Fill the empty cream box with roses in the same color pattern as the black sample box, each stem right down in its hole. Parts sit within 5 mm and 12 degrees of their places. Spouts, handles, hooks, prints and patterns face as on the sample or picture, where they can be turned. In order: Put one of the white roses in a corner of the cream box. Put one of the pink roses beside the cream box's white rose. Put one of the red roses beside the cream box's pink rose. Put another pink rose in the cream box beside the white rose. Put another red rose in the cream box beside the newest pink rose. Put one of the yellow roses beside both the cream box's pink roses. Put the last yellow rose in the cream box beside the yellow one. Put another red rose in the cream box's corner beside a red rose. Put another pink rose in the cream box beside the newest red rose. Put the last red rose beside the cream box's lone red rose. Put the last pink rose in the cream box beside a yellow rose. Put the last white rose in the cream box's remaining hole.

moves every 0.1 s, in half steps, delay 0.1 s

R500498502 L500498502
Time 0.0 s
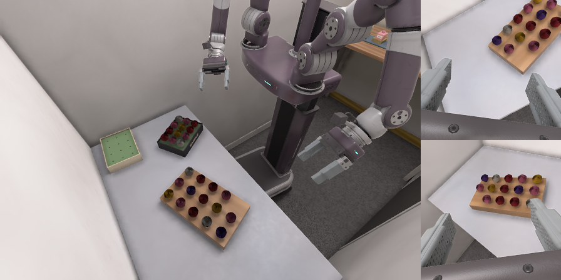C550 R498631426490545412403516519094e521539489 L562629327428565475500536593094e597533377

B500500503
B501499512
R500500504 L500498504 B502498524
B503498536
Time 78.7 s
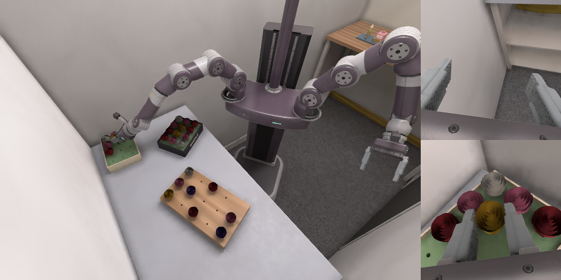C550 R367702428420558516520500598034e461625443 L651682350463565434438536570094e645585410

R502510502
R502510502
R502510502
R500510502
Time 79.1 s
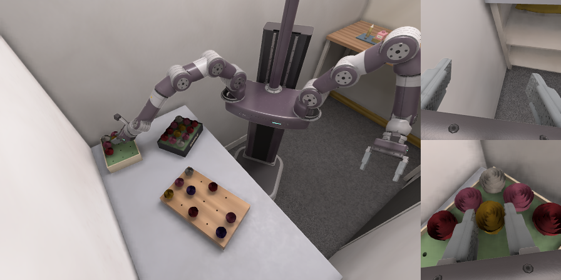C550 R367704428420558516520500598034e461627443 L651682350463565434438536570094e645585410

R500510500
R500508500
R502508502
R502510502
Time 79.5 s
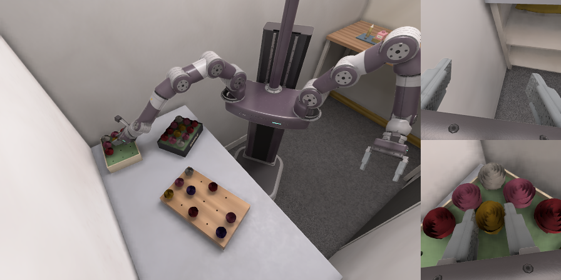C550 R367707428420558516520500598034e461629443 L651682350463565434438536570094e645585410

R500510502
R500508502
R502498502
hold
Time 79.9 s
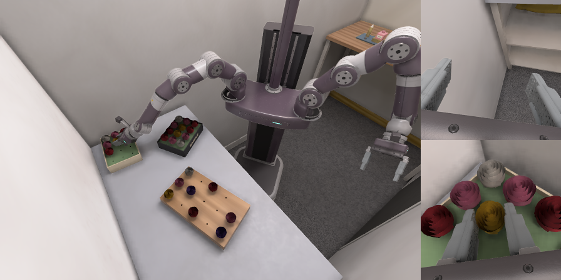C550 R367708428420558516519500598034e460631442 L652682350463565434438536570094e645585410

hold
hold
hold
hold
R500498502500500500509
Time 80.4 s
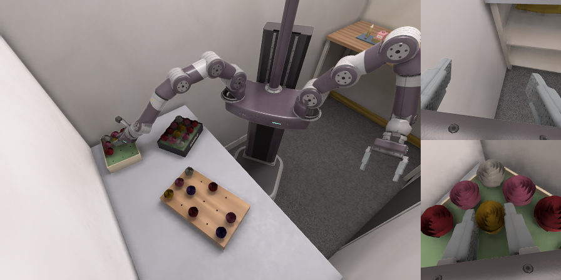C550 R367708428420558516519500598034e461630443 L651682350463565434438536570094e645585410

hold
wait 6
R502498500
hold
hold
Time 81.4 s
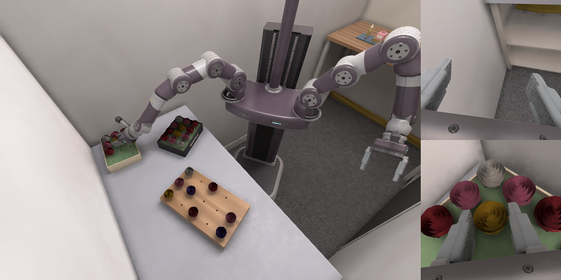C550 R367708428420558516519500598043e461630443 L651682350463565434438536570094e645585410

R502498502
hold
R502494502
R502478500
R506460496
R524448478502496500500
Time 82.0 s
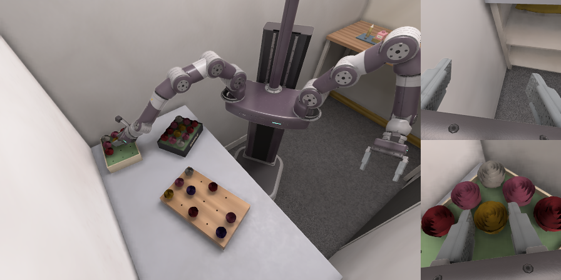C550 R367706428420558516520500598043e461628443 L651682350463565434438536570094e645585410

R546448458500492498509
R564460440500488498500
R574474430500486498500
R578484426500482498500
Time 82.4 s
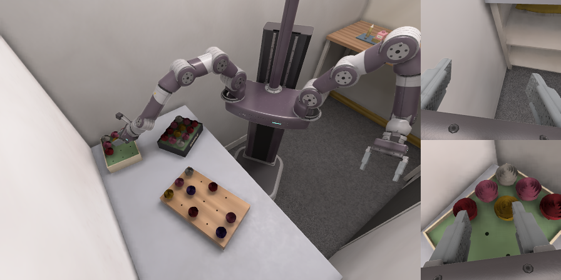C550 R376696419420558512514500599052e468618440 L651682350463565434438536570094e645585410

R578488424500480496500
R580492424500478496500
R580494424500476496500
R580496424500476496500
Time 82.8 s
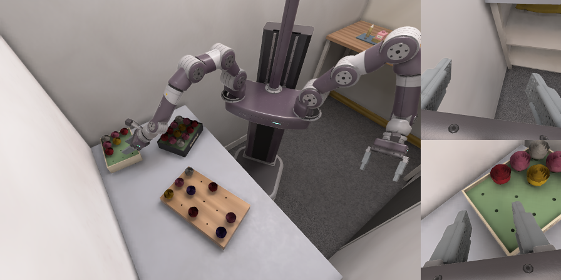C550 R392693402420560500500499600052e478612436 L651682350463565434438536570094e645585410

R580498424500476496500
R582500422500474496500
R582500422500474496500
R580500422500474496500
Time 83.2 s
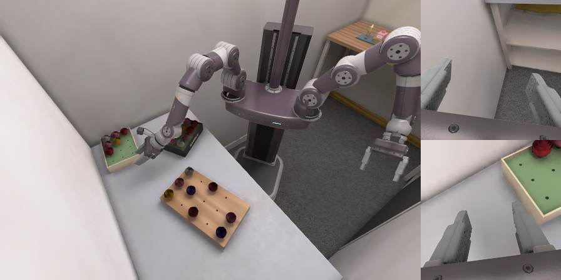C550 R410693385422562486482499598052e487609432 L651682350463565434438536570094e645585410

R580502424500476496500
R580504424500478496500
R580506424502478496500
R574508428500480498500
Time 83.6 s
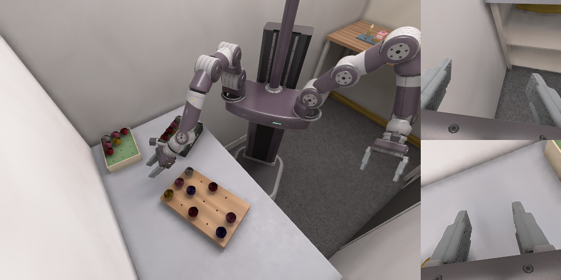C550 R427693368427563473465499594052e494608427 L651682350463565434438536570094e645585410

R566510436500484498500
R554512448500490498500
R542514460500492498500
R528518476
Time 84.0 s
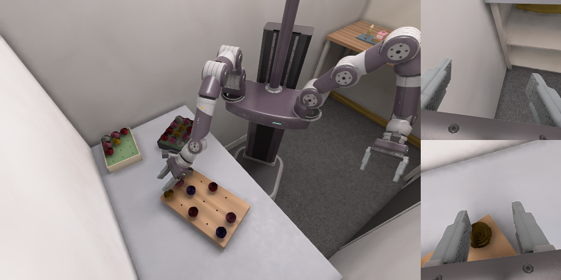C550 R441695354432565466455499589052e500611420 L651682349463565434438536570094e645585410

R514518488
R506510496
hold
R500500502500498500500
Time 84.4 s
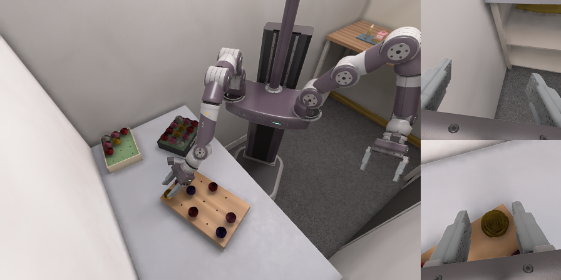C550 R445699350433565465453499588052e502614418 L651682350463565434438536570094e645585410

hold
R498498504
hold
R498500502
